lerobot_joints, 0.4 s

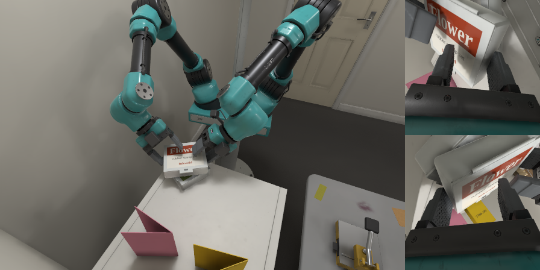R joints -10 35 85 28 52 -41, 666 -96 1060, 11 69 -72, -59 63 51, 69. L joints -20 32 98 29 29 19, 633 4 1055, 29 -64 -71, -30 64 -70, 51. Camera 1049 134 1550, -69 -22 -69, -30 95 0
{"right_j1.pos": -10.2, "right_j2.pos": 34.9, "right_j3.pos": 85.4, "right_j4.pos": 28.0, "right_j5.pos": 52.3, "right_j6.pos": -40.9, "right_grip.pos": 74, "left_j1.pos": -20.3, "left_j2.pos": 32.4, "left_j3.pos": 97.6, "left_j4.pos": 29.1, "left_j5.pos": 29.0, "left_j6.pos": 19.0, "left_grip.pos": 54}

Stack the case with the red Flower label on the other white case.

{"right_j1.pos": -8.8, "right_j2.pos": 32.5, "right_j3.pos": 83.3, "right_j4.pos": 27.5, "right_j5.pos": 57.5, "right_j6.pos": -40.4, "right_grip.pos": 83, "left_j1.pos": -20.7, "left_j2.pos": 27.5, "left_j3.pos": 100.5, "left_j4.pos": 27.8, "left_j5.pos": 30.5, "left_j6.pos": 21.0, "left_grip.pos": 85}
